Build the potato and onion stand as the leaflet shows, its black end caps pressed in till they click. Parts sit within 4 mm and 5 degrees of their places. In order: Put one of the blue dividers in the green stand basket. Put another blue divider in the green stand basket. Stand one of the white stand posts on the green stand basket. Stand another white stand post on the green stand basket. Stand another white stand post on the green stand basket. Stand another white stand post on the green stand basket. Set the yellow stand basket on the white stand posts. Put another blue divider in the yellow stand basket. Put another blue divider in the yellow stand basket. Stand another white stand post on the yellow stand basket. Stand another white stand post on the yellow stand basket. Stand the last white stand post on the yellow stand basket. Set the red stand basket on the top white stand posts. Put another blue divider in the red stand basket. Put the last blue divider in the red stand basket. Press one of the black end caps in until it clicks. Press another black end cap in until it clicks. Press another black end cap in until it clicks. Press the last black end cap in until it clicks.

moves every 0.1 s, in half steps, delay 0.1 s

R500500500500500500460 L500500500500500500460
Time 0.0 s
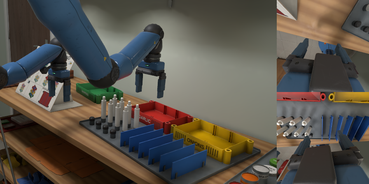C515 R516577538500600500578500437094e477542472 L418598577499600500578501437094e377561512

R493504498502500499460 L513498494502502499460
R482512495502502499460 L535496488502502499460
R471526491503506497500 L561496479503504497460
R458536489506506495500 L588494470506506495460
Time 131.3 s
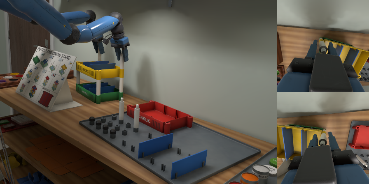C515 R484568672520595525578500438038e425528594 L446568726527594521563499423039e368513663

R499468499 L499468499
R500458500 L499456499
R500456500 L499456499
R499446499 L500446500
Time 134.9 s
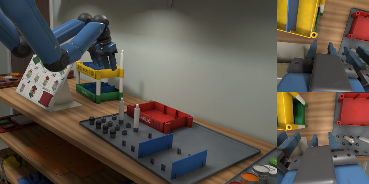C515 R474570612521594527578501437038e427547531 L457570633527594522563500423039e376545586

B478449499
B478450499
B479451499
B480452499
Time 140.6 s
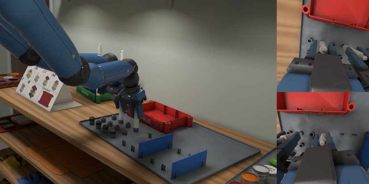C515 R506607558521594527578500437020e455542473 L489608579526594521564500423033e405540528

hold
hold
hold
R500488500 L500486500
R500474500 L500470500
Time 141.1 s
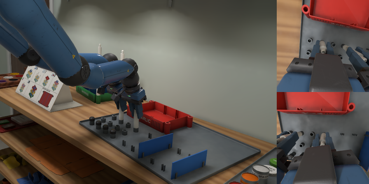C515 R506607558521594527578500437021e455542473 L489607579526594521564500423024e405540528

R500454500 L500454500
R501440499 L499442501
R507442495 L499442510
R518448492 L500448521
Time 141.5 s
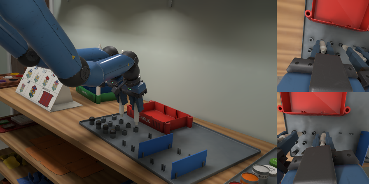C515 R507596558521594527578500437021e455542472 L489597580526594522564500423024e404540528

R532434486 L502434540500502500500
R543414479 L503414551
R546406476 L501404555
R546404476499502501500 L501402555500502500500
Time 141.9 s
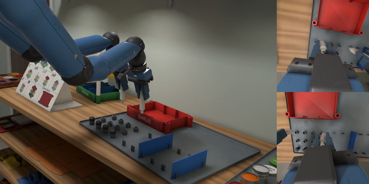C515 R514580554521594527578501437021e460540472 L490580589526594521563500422024e408534535

R544404475 L500402557
R543406477499502499500 L500408554
R535426483 L499426543
R525450487 L500448530501500499500
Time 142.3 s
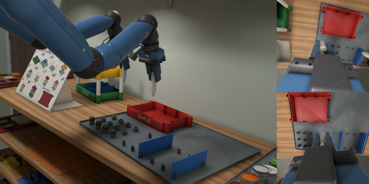C515 R524560549522594527577500436021e467534475 L490560601527594521562500422024e412522544

R511474494 L501474514
hold
hold
hold
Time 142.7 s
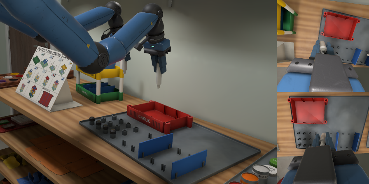C515 R526555548522594526577500436021e468532475 L490555604527594521562500422024e412521545

hold
hold
R500498497 L499498499
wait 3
B500502500
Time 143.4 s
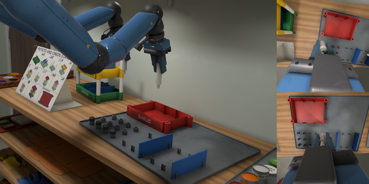C515 R526555548522594526577500436021e468533475 L490555604527594521562500422024e412521545

B501508500
B503516500
B505524500
B506533500
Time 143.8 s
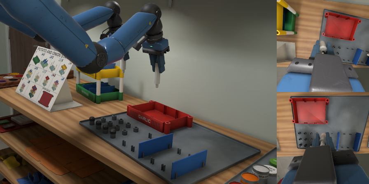C515 R523555552522594527577500436021e465533480 L487555608527594522562500422024e409521550

B506541501
B507547501
B509552500
B510558500
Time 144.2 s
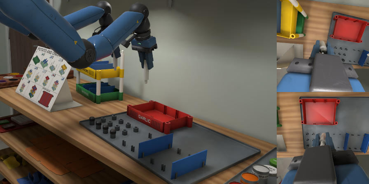C515 R510555570522594526577500437021e453533497 L474555626527594521563500422024e397521567

B510562500
B511564500
B511566501
B511568501
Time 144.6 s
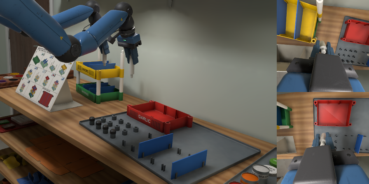C515 R494555594522594526577500437021e436533521 L457555650527594521563500422024e380521591

B511568501
B511567501
B511564500
B511561500
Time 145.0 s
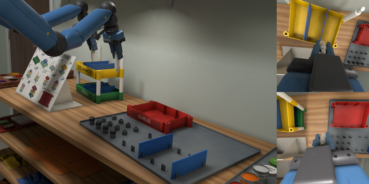C515 R476555620522594526577500437021e419533546 L439555675527594521563500422024e363521616

B510556501
B508551501
B507545500
B506538500
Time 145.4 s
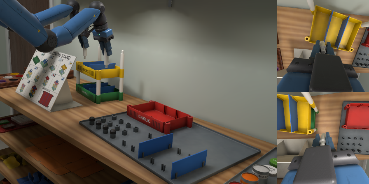C515 R463555639522594526578500437021e406533565 L426555695527594521563500422024e349521635

B505531500
B504523500
B503514500
R504500496 B501506500
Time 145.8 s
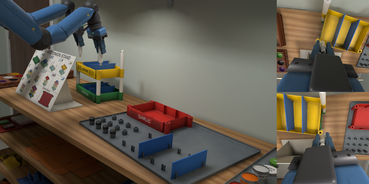C515 R456555648522594526578499437021e399533574 L419555704527594521563499422024e343521644

hold
hold
hold
hold
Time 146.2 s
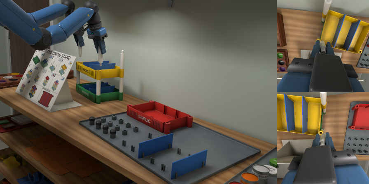C515 R457555647522594526578500437021e399532574 L420555703527594522563500422024e343521644

hold
hold
hold
hold
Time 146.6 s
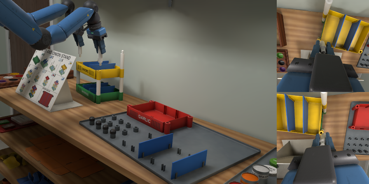C515 R456555648522594526578500437021e399533575 L419555704527594521563500422024e343521644

hold
R496510504 L494510503
R491522513 L485524511
R487528518500498500500 L482530514500498503500
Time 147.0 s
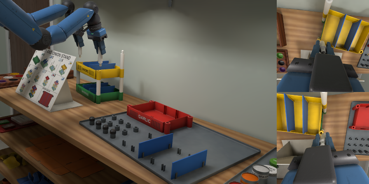C515 R456558649522594526577500437021e398533575 L418558704527594522563500422024e342522644

R488526516 L485526513
R492514509 L490514507
L496504502
hold
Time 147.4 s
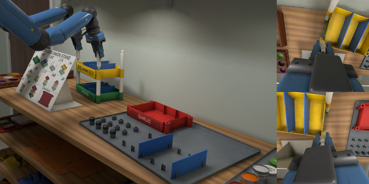C515 R454561652521594527578500438021e397533575 L416561707525594522564501423024e340523645

hold
hold
hold
hold
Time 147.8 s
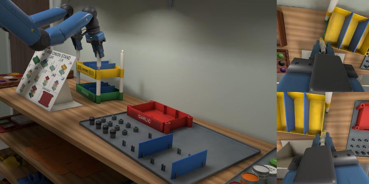C515 R454561651521594527578500438021e397533575 L416561706525594522564501423024e340523644

R499498501 L499498501
hold
hold
L499500499
hold
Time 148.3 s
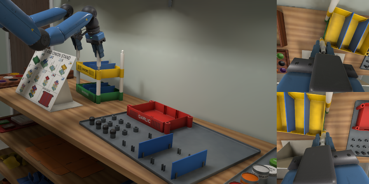C515 R454561651521594527578500438021e397533575 L416561706525594522564501423024e340523645

R499500499
R499502499503500500500 L499502499
R499504499 L500504497
R500506497 L500506497
R501508499 L500508497
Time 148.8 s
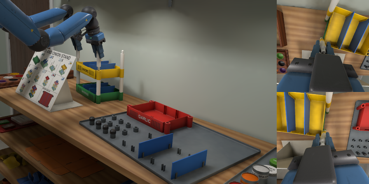C515 R454562651521594528578501438021e397534574 L416562706525594522564501423024e340523644

R501510499 L500510500
R499510499 L500508500
R499510499 L500508500
R500510500 L500510500
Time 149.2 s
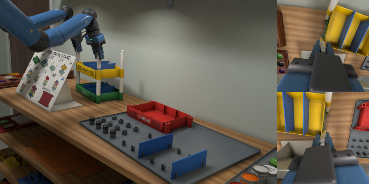C515 R454564651521594528578501438021e397535574 L416564706525594522564501423024e340524644

R500510500 L499510499
R499508499 L499508499
R499508499 L500508500
R500508500 L499508499
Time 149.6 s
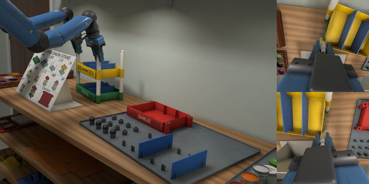C515 R454566651521594528578501438021e396536573 L416567706525594522564501423024e340524644

R500506500 L499506499
L500504500
hold
R500506500
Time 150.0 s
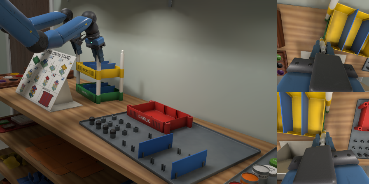C515 R454567651522594528578501438021e396536573 L416567706526594522563501423024e340524644

hold
hold
R501500501
hold
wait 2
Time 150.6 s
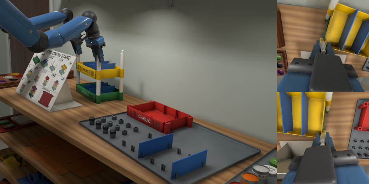C515 R454567651521594528578501438021e396535573 L416567706525594522564501423024e340524644

R500500500501500499517 L500504500500500500515
hold
R500500500500500500500
hold
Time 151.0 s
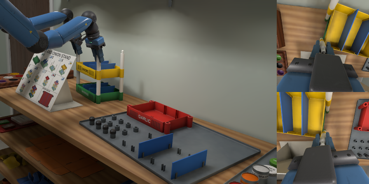C515 R454567651522594528578501438025e396536573 L416567706526594522564501423024e340524644

hold
hold
L499498499
R499488499 L499484499
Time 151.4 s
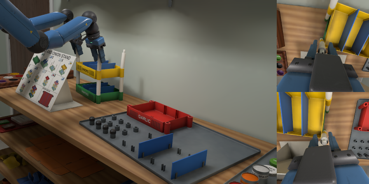C515 R454567651521594528578501438038e396536573 L416568706525594522564501423039e340525644

R499472499 L497466500
R497460500 L497456500
R497458500499500501492 L500456500500500500492
R497444500 L499444499
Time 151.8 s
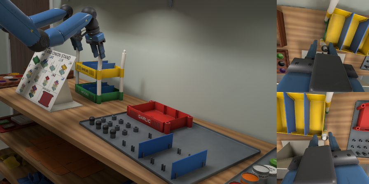C515 R454559651521594528578501438038e397534575 L416560706526594522564501423039e340523645

R494426500500502500500 L494424497
R475436501500508500500 L474436490500502500500
R446466500500516500500 L448464482
R424490501499522499500 L425492478500502500500
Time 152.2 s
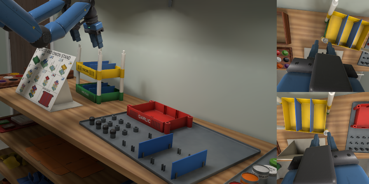C515 R448547651523594527574501433030e396532578 L410547704526594522563501422031e339525645

R409506501499524499500 L413508474499504499500
R421512501500520500500 L421514477
R446510500499516501500 L445512483
R473506500499510501500 L471508490
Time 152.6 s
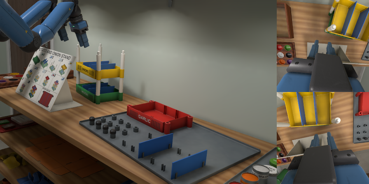C515 R431549652527594522563500422030e386537578 L394548699528594521562500421031e329537641

hold
hold
hold
hold
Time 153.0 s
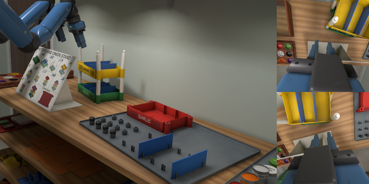C515 R431549651527594522561501421030e385537578 L394549699527594521562500421031e329537641

B500499500
B501495500
B502488500
B504480500
